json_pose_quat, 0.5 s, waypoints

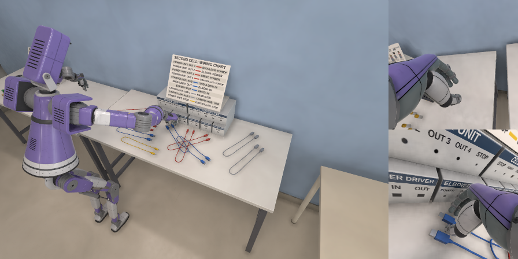R 548 -394 22, 8 8 -99, 81 -59 2, 29, tips 15 25 124, 24 69 125, 6 69 125, -10 40 66. L 469 310 196, 7 -7 -99, -78 -62 -2, 25, tips 15 -27 124, 24 -67 125, 7 -67 125, -10 -41 66. Base. Camera -433 -1103 1113, 64 34 -69, 45 -89 -3
{"right": {"position": [0.548, -0.394, 0.022], "rotation": [0.017, -0.889, -0.454, -0.052], "gripper": 0.029, "thumb": [0.015, 0.025, 0.124], "index": [0.024, 0.069, 0.125], "middle": [0.006, 0.069, 0.125], "ring": [-0.010, 0.040, 0.066]}, "left": {"position": [0.469, 0.310, 0.196], "rotation": [0.015, 0.899, -0.434, 0.048], "gripper": 0.025, "thumb": [0.015, -0.027, 0.124], "index": [0.024, -0.067, 0.125], "middle": [0.007, -0.067, 0.125], "ring": [-0.010, -0.041, 0.066]}, "base": [0.000, 0.000, 0.000]}

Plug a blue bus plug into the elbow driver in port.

{"right": {"position": [0.548, -0.394, 0.013], "thumb": [0.015, 0.024, 0.124], "index": [0.024, 0.068, 0.125], "middle": [0.006, 0.068, 0.125], "ring": [-0.010, 0.039, 0.066]}}
